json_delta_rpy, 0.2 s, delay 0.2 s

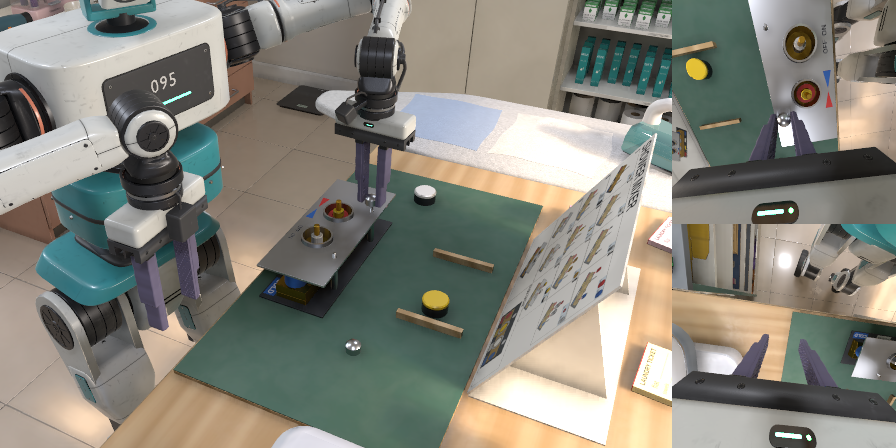R 374 -204 173, 0 0 -100, -21 98 0, 56. L 371 246 111, 0 0 -100, -99 -16 0, 24. Base. Camera 944 -594 762, -50 65 -57, 79 62 0

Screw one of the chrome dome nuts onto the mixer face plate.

{"left": {"position": {"x": 0.1, "y": 0.2, "z": -4.1}, "grip": 0.00}}
